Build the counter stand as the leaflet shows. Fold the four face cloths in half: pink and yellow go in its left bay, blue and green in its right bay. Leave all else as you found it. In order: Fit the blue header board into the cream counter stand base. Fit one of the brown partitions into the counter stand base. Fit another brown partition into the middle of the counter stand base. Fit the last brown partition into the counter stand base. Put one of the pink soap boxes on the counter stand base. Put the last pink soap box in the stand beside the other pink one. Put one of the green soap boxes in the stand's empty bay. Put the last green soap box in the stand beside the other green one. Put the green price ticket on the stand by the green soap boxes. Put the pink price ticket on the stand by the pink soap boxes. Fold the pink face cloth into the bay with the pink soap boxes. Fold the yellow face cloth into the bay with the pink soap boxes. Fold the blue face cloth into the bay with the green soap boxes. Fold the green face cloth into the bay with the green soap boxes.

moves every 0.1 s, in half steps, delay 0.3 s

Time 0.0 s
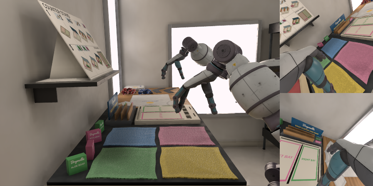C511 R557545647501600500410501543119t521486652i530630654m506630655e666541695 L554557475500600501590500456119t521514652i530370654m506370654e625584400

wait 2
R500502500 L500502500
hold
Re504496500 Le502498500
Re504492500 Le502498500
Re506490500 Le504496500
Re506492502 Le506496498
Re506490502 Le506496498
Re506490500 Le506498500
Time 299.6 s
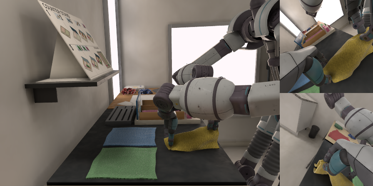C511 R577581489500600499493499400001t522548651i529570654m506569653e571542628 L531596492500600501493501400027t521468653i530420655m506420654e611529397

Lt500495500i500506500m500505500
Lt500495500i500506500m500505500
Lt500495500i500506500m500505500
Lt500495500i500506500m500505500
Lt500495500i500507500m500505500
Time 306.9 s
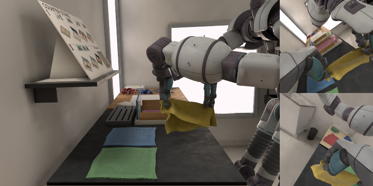C511 R571555490500600499493499400001t522548651i529570654m506569653e562530627 L525552493500600501492501400000t522457654i531437655m506436655e602516396

R493514497 L493508487
R497516495 L497512486
R498518492e500502498 L499514486
R500520492 L501514484
R500520492 L502514481
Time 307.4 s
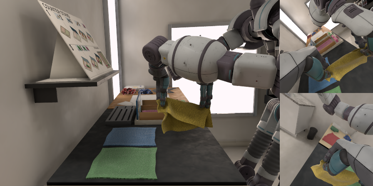C511 R569557491500600499493499400001t522548651i529570654m506569653e563531628 L522552492500600501492501400000t522457654i531437655m506436655e601517396

R504522489 L504514479
R505524487 L503514477
R505526487 L505514476
R505526487 L505516476
R505524487 L505514476
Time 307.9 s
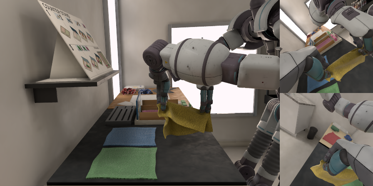C511 R569562488500600499493499400001t522548651i529570654m506569653e563533626 L523556487500600501492501400000t522457654i531437655m506436655e604516394

R505524487 L505516474
R503522487 L505518474
R503520487 L505520474e517488486
R505518487 L504520472
R505518487 L506522470
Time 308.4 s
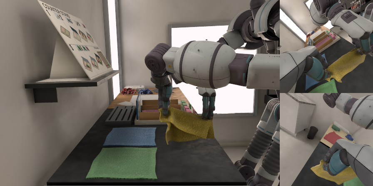C511 R570569485500600499493499400001t522548651i529570654m506569653e565536623 L524560481500600501493501400000t522457654i531437655m506436655e609515391

R505518487 L506524470
R503516487 L506522470
R504516489 L504522471
R504516489 L504524471
R506516489 L506524470
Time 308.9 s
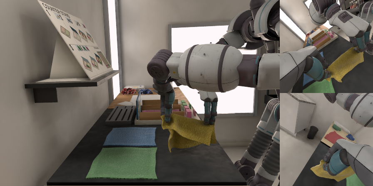C511 R571573481500600499493499400001t522548651i529570654m506569653e566539620 L526565474500600501493501400000t522457654i531437655m506436655e613512388

R505516487 L506522470
R503516487 L506522470
R503516487 L504524472
R503514487 L505526474
R503514485 L503526475
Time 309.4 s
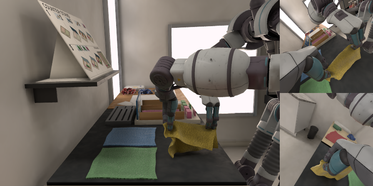C511 R572577478500600499493499400001t522548651i529570654m506569653e567541617 L527571467500600501493501400000t522457654i531437655m506436655e618511386

R503514485 L502524473
R503514485 L502524473
R503512485 L505526474
R503512485 L505524474
R503512485 L505524474
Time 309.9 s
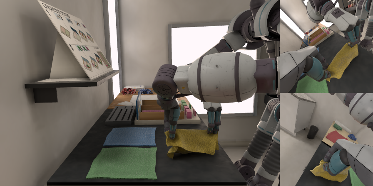C511 R573581475500600499493499400001t522548651i529570654m506569653e568543614 L528578460500600501493501400000t522457654i531437655m506436655e621510385

R503514485 L503524475
R503512485 L501524477
R501512487 L502524479
R501512487 L502522481
R501512487 L502520481
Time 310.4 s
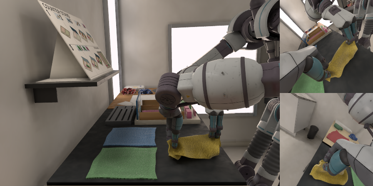C511 R573584471500600499493499400001t522548651i529570654m506569653e569545610 L529584454500600501493501400000t522457654i531437655m506436655e623510384

R501510485 L502520481
R501510485 L502520481
R501510485 L503520483
R501510487 L503520483
R499510488 L501520484
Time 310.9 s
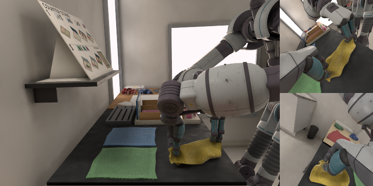C511 R574587467500600499493499400001t522548651i529570654m506569653e569546607 L529589449500600501493501400000t522457654i531437655m506436655e624511384

R502510489 L501518485
R502508489 L501516487
R500506492 L500512490
L501506494e498496500
L500502498e498494498
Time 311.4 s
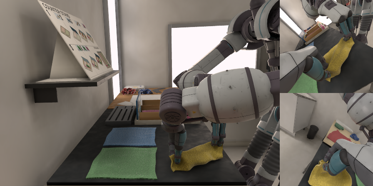C511 R574589464500600499493499400001t522548651i529570654m506569653e570547604 L530594445500600501493501400000t522457654i531437655m506436655e625512384

R502500500
L500502500
hold
hold
hold
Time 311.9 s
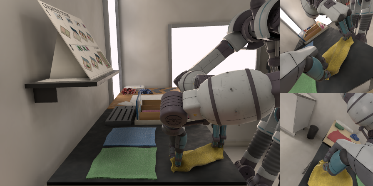C511 R574590463500600499493499400001t522548651i529570654m506569653e570548603 L530596444500600501493501400000t522457654i531437655m506436655e625511384

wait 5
Lt501478493i498513495m500504497
Lt500490496i498501499m500495499
Lt500505499i499487501m500487500
Lt500511499i499481500m501487500
Lt500512499i500481499m500486500
Lt500508500i500488499
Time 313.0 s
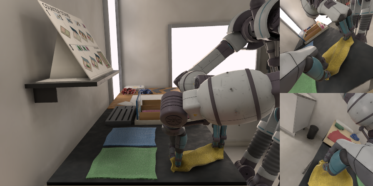C511 R574590463500600498493499400001t522548651i529570654m506569653e570548603 L530595443500600501493501400003t521457654i530436655m506432654e625511384

Lt500502500i500496499
Li500500499
Li500501500m500500501
L500498500
hold
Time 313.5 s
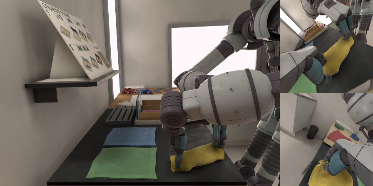C511 R574590463500600499493499400001t522548651i529570654m506569653e570548603 L530595443500600501493501400032t521468653i530416654m506416654e625511384

L500496500
hold
hold
hold
hold
L500494500t500503500i500497500m500497500
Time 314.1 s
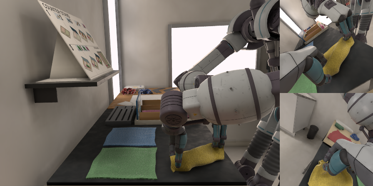C511 R574590463500600499493499400001t522548651i529570654m506569653e570548603 L530595443500600501493501400031t521468653i530416655m506416655e625511384

L500488500t500506500i500494500m500494500
L500480500t500509500i500492500m500491500
L500476500i500494500
L500472500
L500472500
L500472502
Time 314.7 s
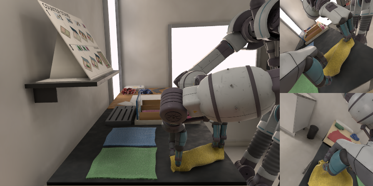C511 R574590463500600499493499400001t522548651i529570654m506569653e570548603 L530591443499600501493501400048t521476653i530408655m506408655e625509383

L499472504
L497470507
L495470507
L492468510
L492470512
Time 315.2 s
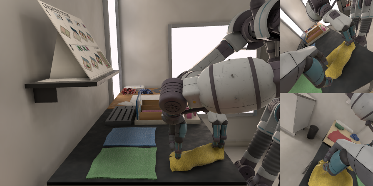C511 R574590463500600499493499400001t522548651i529570654m506569653e570548603 L530584444500600501493501400050t521477653i530407655m506407655e625506382

L493470514
L493472514
L493472514
L492476512
L496484509
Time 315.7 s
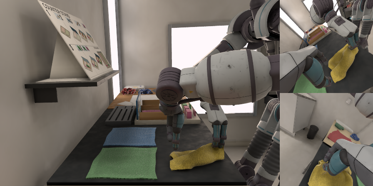C511 R574590463500600499493499400001t522548651i529570654m506569653e570548603 L528576447500600501493501400050t521477653i530407655m506407655e624505382

L497490505
L498496502
hold
hold
hold
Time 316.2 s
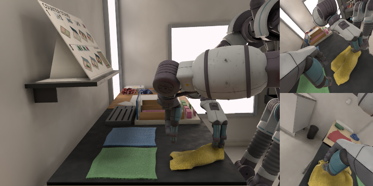C511 R574590463500600499493499400001t522548651i529570654m506569653e570548603 L527572449500600501493501400050t521477653i530407655m506407655e623505383

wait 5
Rt501510497i500491497m500498499
R500502498t500501499i501499499m500504500
R499504496t499490501i501509500m500512501
R499504496t499485502i500513501m500514502
R499504496t499485502i500512501m500510501
R499504496t500492501i500506500e497494497
R501504496t500498500i500501500
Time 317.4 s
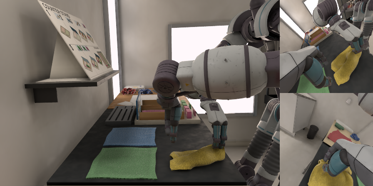C511 R574590462500600499493499400019t521539652i530579654m506579654e570548603 L527573449500600501493501400050t521477653i530407655m506407655e623505383

R499502496
R501506496
R499504496
hold
hold
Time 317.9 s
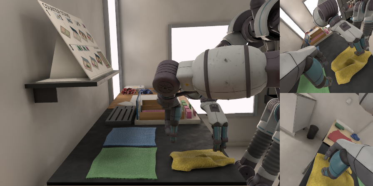C511 R574591461500600499493499400031t521532653i530584655m506584654e570547602 L527573449500600501493501400050t521477653i530407655m506407655e623505383

R500502500
hold
hold
hold
R500494500t500499500i500501500m500502500 L501502504
R500488500t500495500i500505500m500505500 L502502510
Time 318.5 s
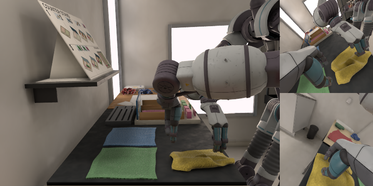C511 R574592461500600498493499400031t521532653i530584655m506584654e570547602 L527573449500600501493501400050t521477653i530407655m506407655e623505383

R500480500t500492500i500508500m500508500 L502504518
R500476500t500491500i500509500m500509500 L503506522
R500474500m500506500 L503508524
R500474502 L503508524
R502476508 L503508522
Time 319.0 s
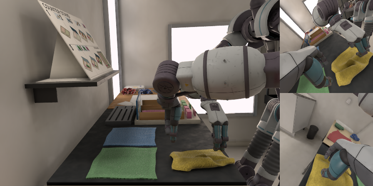C511 R574589461500600498493498400046t521525653i530592655m506592654e569546601 L527573452500600501493501400050t521477653i530407655m506407655e622507383

R501478514 L503506522
R503484522 L503506522
R504492528 L503506524e495502503
R505500532 L503508524
R505502532 L503506524
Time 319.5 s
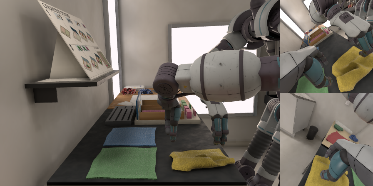C511 R574583464500600498493498400052t521522653i530594655m506595654e568544604 L528575458500600501493501400050t521477653i530407655m506407655e621509384

R505502532 L505510523
R505502532 L503508522
R503502532 L503506522
R503502532 L503506524
R504500530 L503506522
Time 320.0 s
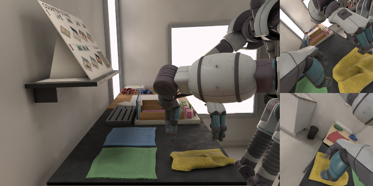C511 R575583472500600498493498400052t521522653i530594655m506595654e569545612 L529577464500600501493501400050t521477653i530407655m506407655e620511386

R503502526 L502506518
R502502518 L501504512
R500500510 L502502508
R501500504 L501502504
hold
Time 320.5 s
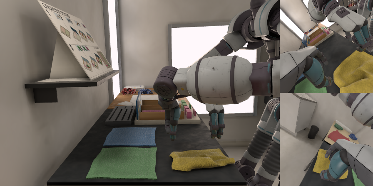C511 R576583479500600498493498400052t521522653i530594655m506595654e571545618 L529579469500600501493501400050t521477653i530407655m506407655e618513387

hold
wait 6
R500508500t500503500i500498500m500499500 L504508501t500498500i500502500m500502500
R500516498t500507500i500495500m500495500 L511516502t500494500i500505500m500506500
R498528498t500506500i500495500 L519528504i500503499m500502499
R497534497i500495500m500495500e504508501 L524532505t500499500i500501500m500501500
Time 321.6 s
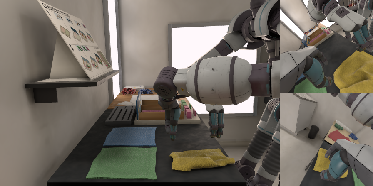C511 R576583479500600499493499400052t521522653i530594655m506595654e571545619 L529579469500600501493501400050t521477653i530407655m506407655e618513387

R500538498t500502500i500498500m500499500 L526538507t500501500m500501500
R500538498t501507499i500495499m500498499 L526540507t500495499i500504500m500503500
R498536498t500499500i500499500m500499500 L526538509t500499500i500501500m500502500
R498532498t500498500 L526538509t500498500i500502500m500501500
R500526498 L522536506t500501500i500499500
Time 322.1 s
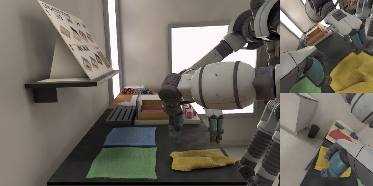C511 R576591479500600499493499400039t521529653i530588655m506589654e572548619 L534587470500600501493501400042t521473653i530411655m506411655e622514386

R500520498i500501500 L517536504t500501500
R500516500 L511528502
R500514500 L504522501
R500512500 L502516500i500501500
R500510500 L500514500
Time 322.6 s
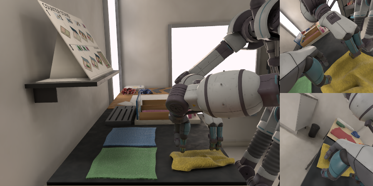C511 R576598478500600499493499400039t521528653i530587655m506588654e575550619 L540596472500600501493501400038t521471653i530412654m506412655e624517386

R500506500 L500512500
R500506500 L500510500
R500506500 L500506500
L500504500
R500504500 L500504500
